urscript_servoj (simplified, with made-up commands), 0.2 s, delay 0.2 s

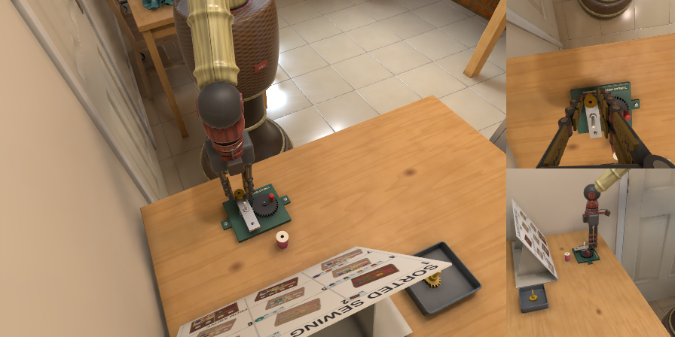R joints 35 45 20 67 0 47 -13, 620 -408 59, -1 0 -100, 36 93 0, 30. Torso joints 248. Camera 1016 -604 714, -52 32 -79, 62 78 -9
servoj([0.6057, 0.7908, 0.3565, 1.1685, -0.0040, 0.8241, -0.2356])
rq_move(197)
set_torso([0.248])

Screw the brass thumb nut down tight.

servoj([0.6067, 0.7902, 0.3590, 1.1641, 0.0016, 0.8280, -1.1537])
rq_move(196)
